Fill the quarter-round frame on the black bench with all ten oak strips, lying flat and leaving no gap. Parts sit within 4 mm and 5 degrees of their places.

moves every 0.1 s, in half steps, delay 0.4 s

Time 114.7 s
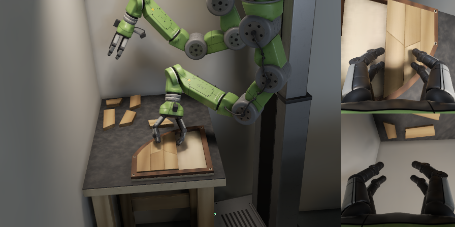C529 R428656681448585497504500400060t518462647i518538647m482538647r482462647e517655678 L483715586484582446403477494058t518537647i518463647m482460647r482539647e558683583

R498480502 L504498501m500507500
R492456507e468478506 L510496500
R490442510e458472507 L510488500m500507499
R488442510e461466508 L508478500m500506499e502494498
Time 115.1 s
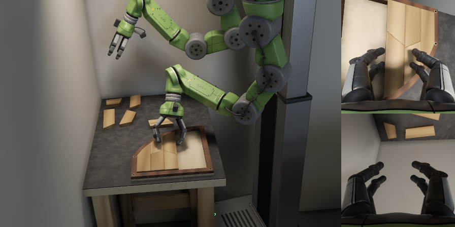C529 R428656681448585498504500400060t518462647i518538647m482538647r482462647e517655678 L483715586484583446403477494057t518537647i518463647m482461647r482537647e558683583

R492460507 L500460508502500498500m500504499
L494444521507500497500t500501500i500499500m500498500r500501500
L481452551517504497500m500495501
L471478582527506498500m500494501
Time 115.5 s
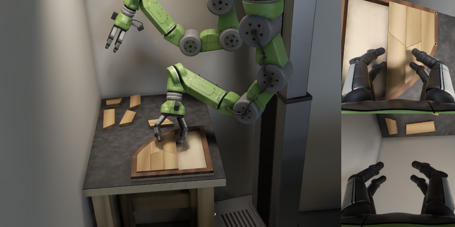C529 R425647682448585497504500400060t518462647i518538647m482538647r482462647e511651679 L484713586484583446403477494057t518537647i518463647m482466647r482537647e559682583

L460496602533506497500m500496500
L454502611536506495500
L454502613538506494500
L454504613540506496500
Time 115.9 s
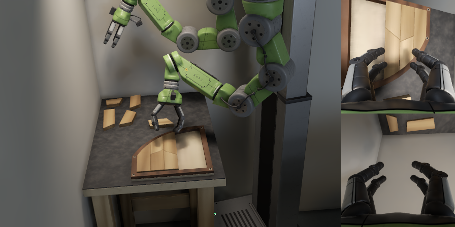C529 R425644683448585498504500400060t518462647i518538647m482538647r482462647e509648679 L481704595484587454402479494058t518537647i518463647m482465647r482537647e555676586

L454504613540506496500
L456504613540506496500
L456504611542506497500
L454504611542504497500
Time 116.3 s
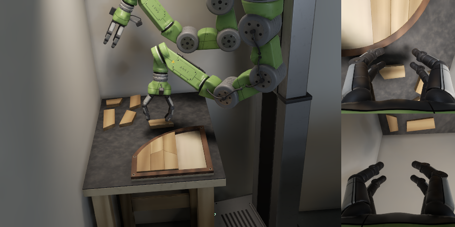C529 R424644683448585498504500400060t518462647i518538647m482538647r482462647e509648679 L471705619487597479401485494059t518538647i518463647m482462647r482538647e543671593

L452504612541504498500
L452504612541504498500
L454506611539502498500
L454506611540500496500
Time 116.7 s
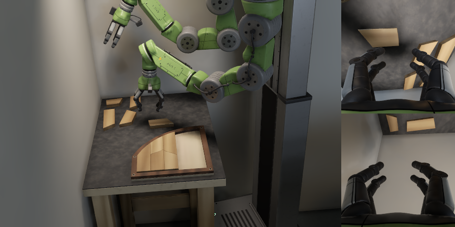C529 R425644683448585498504500400060t518462647i518538647m482538647r482462647e509648679 L461707645491599507401491494059t518538647i518463647m482462647r482538647e531668601

L455506607539500498500
L457504597537500500500
L469502569527500499500
L484500539516498501500
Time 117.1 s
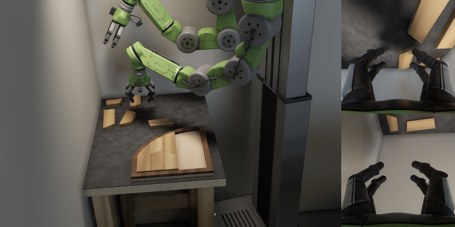C529 R424644683448585498504500400060t518462647i518538647m482538647r482462647e509648679 L451708671495594535400497494059t518538647i518463647m482462647r482538647e520663608

L495500515510498502500
L500500502
hold
hold
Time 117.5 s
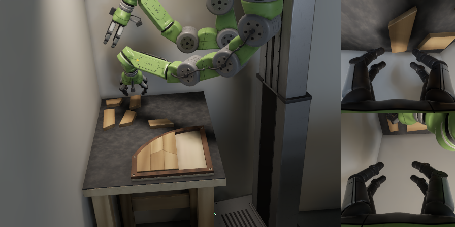C529 R424644683448585498504500400060t518462647i518538647m482538647r482462647e509648679 L443708690498584554400501494059t518538647i518463647m482462647r482538647e511656614

hold
hold
L502508498
L504520499500502500500
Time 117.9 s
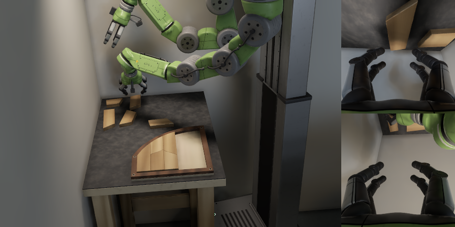C529 R425644683448585497504500400060t518462647i518538647m482538647r482462647e509648679 L442709691497582557400500494059t518538647i518463647m482462647r482538647e510656614

L505536497
L503546496t500497500i500503500m500503500r500497500
L503540496t500491500i500509500m500508500r500491500
L502520498500500502500t500488500i500512500m500512500r500488500
L502508498t500488500i500512500m500512500r500488500
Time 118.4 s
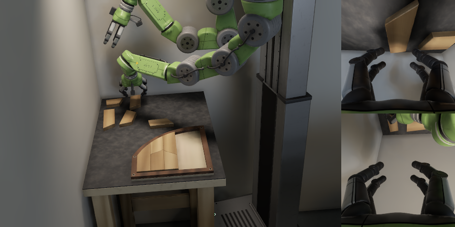C529 R425644683448585497504500400060t518462647i518538647m482538647r482462647e509648679 L442712691497582557400500494059t518538647i518463647m482462647r482538647e510656615

Lt500494499i500510498m500508499r500492498
Lt500481493i500530489m500524491r500476490
Lt500469486i500547476m500538480r500462479
Lt500465483i500550473m500538478r500462478
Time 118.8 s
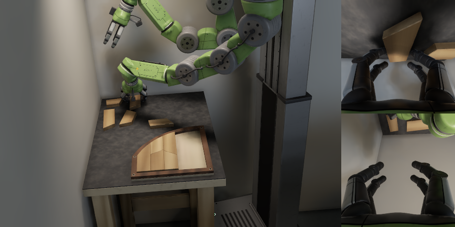C529 R424644683448585497504500400060t518462647i518538647m482538647r482462647e509648679 L442719691497583556400500495046t518530647i518468647m482470647r482529647e509656615

Lt501460481i500553470m500526484r500474485
Lt501461482m500523487r500478488
Li500553471
Lr500478487
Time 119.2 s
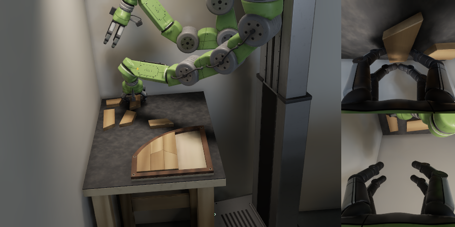C529 R425644683448585497504500400060t518462647i518538647m482538647r482462647e509648679 L442719691497583556400500495043t518529646i518470647m482494638r482505637e509656615

Lt500463484i500551473m500522487r500479488
L502496498t500464485i500549475m500520488r500481489
L502486498t500465485i500548476m500519489r500482490
L503470496t500466486i500548477
L506446493i500547477m500518490r500483490
L514434481t500467486
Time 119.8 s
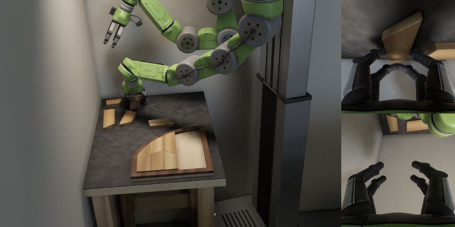C529 R425644683448585497504500400060t518462647i518538647m482538647r482462647e509648679 L442719691497583556400500495042t519528646i518470646m482494639r482504639e509656615

L532450454501500504500
L549474424501500506500t500467487i500546478m500517490r500484491
L563490405501502506500
L567494396499502506500
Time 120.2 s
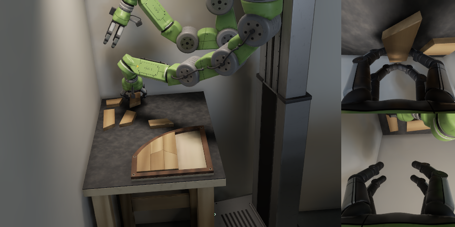C529 R424644683448585497504500400060t518462647i518538647m482538647r482462647e509648679 L443714690497583556400500494042t519528646i518470647m482494640r482504639e511657614

L569498394499502506500
L567500394500502508500
L567502394500502508500
L567500394499500506500t499468487i501546479m500517491
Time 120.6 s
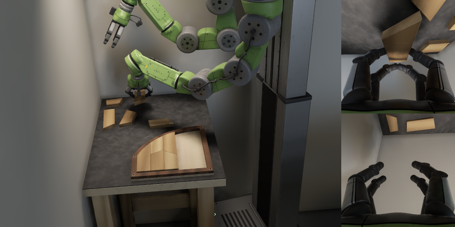C529 R425644683448585497504499400060t518462647i518538647m482538647r482462647e509648679 L452707676493582556400495494042t519528646i518470647m482494640r482504639e523668603

L569500394499500506500i501546479
L569500394498502508500i501545479m500516491
L567500394498502508500i501546478
L568500392499502506500
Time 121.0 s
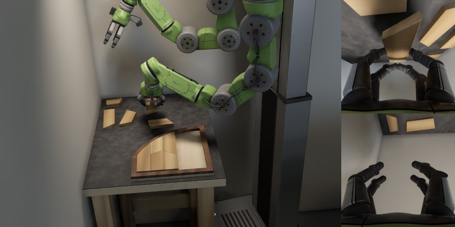C529 R425644683448585497504499400060t518462647i518538647m482538647r482462647e509648679 L466706653488582556401489495042t519528646i518470647m482494640r482504639e542678589

L569500394501502506500
L567502396500502508500
L561510407498500508500
R502498500 L551516423497500505500
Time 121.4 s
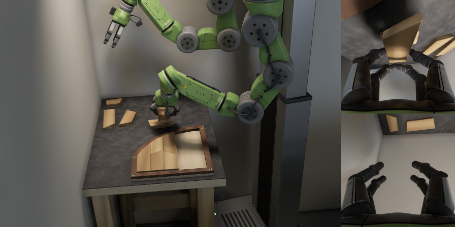C529 R425644683448585497504500400060t518462647i518538647m482538647r482462647e509648679 L480706630483581556402483495042t518528646i518470647m482494640r482504639e562680580

L532514454
L514510481
L504506493
hold
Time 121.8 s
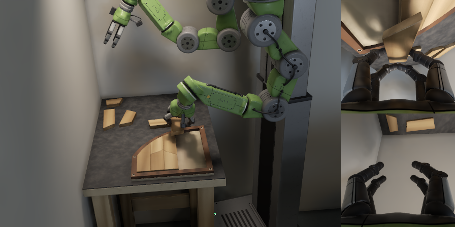C529 R425644683448585497504500400060t518462647i518538647m482538647r482462647e509648679 L494707608478580556403477495042t518528646i518470647m482494640r482504639e581679581

hold
hold
L504502501502500502500
L506508501501500504500
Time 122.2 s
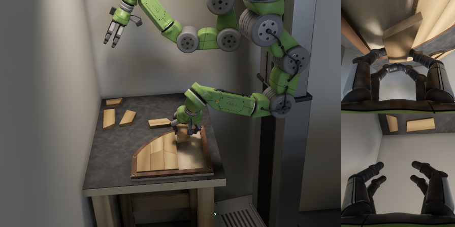C529 R425644683448585498504500400060t518462647i518538647m482538647r482462647e509648679 L498709601478580555403476495042t518528646i518470647m482494640r482504639e585678584

L504518501
L502524498500500502500
L502522500
L500516500
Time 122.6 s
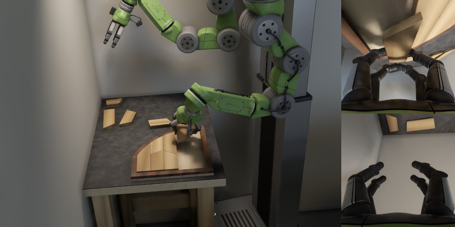C529 R425644683448585498504500400060t518462647i518538647m482538647r482462647e509648679 L498710601477580555403476495042t518528646i518470647m482494640r482504639e585678584

L498508502
L495502505t501475492i500536486m500513493r500488494
Lt500491498i500513497m500505498r500496498
L498498502t500501500i500500501m500499500r500501500
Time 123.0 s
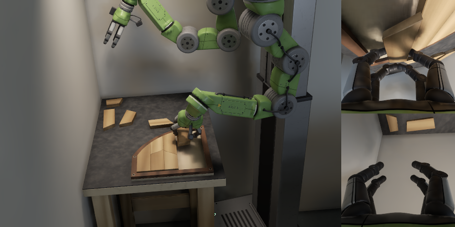C529 R425644683448585498504500400060t518462647i518538647m482538647r482462647e509648679 L498714601476580556403474496042t518528646i518470647m482494640r482504639e587679585

L498498500i500499500m500499500
L496496499t500502500i500499500m500498500r500501500
L494496501t500502500i500499500m500498500r500502500
L492496500t500506500i500497500m500492502r500508502
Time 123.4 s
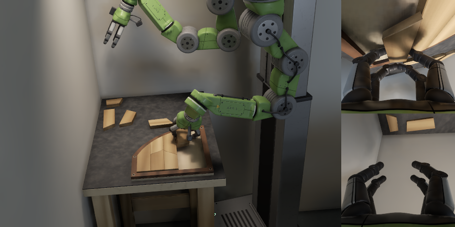C529 R425644683448585498504500400060t518462647i518538647m482538647r482462647e509648679 L497716602476580556403474496043t518529646i518470647m482494640r482505640e586680584

L494496501t500508500i500494499m500478504r500523505
L496496499t500506500i500495499m500477505r500524506
L498498500t501502500m500481503r500521504
Lt501499500i500499499m500489502r500512502
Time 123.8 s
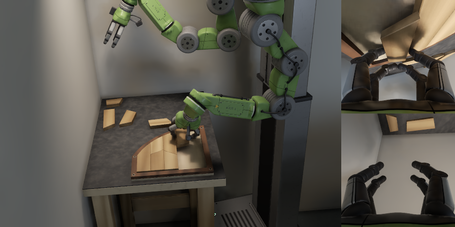C529 R425644683448585498504500400060t518462647i518538647m482538647r482462647e509648679 L496715602476580555403474496050t518531646i518465647m482491641r482507640e585680584

Li500501500m500494501
Lt500499500i500503500r500503501
Li500504500r500502500
L508498500i500504500
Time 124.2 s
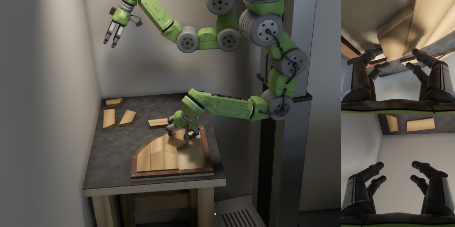C529 R424644683448585498504500400060t518462647i518538647m482538647r482462647e509648679 L495715602476580556403474495064t518538646i518458647m482470645r482530646e583680584

L512494501i500504500m500499500r500501500
L510482500
L506470501
L489454512
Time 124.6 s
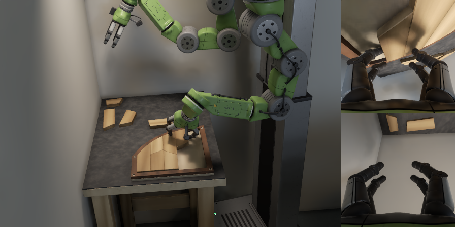C529 R425644683448585498504500400060t518462647i518538647m482538647r482462647e509648679 L495715602476580555403474496062t519537647i518459647m482464646r482535647e583680584

L468446524500500498500t500501500i500499500m500498500r500502500
L438464542501498494500e421508477
L410490561502498492500e400514481
Re500498500 L393504569504498493500t500501500e385510492
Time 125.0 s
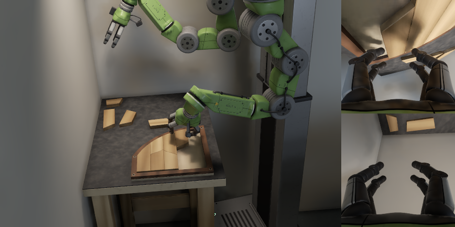C529 R425644683448585498504500400060t518462647i518538647m482538647r482462647e509648679 L496711602476580555404474495058t519537647i518463647m482464646r482536647e585679584

L391506573503496495500
L393506573501496494500
L393506573501496494500
L391506573503496495500
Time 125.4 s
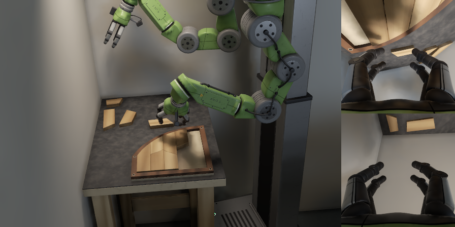C529 R425644683448585498504500400060t518462647i518538647m482538647r482462647e508648679 L483704611479580555403478494059t519537646i518462647m482462646r482538646e569680580

L391506573503496495500
L391506573501496494500
L391506571501496496500
L396506568503496496500
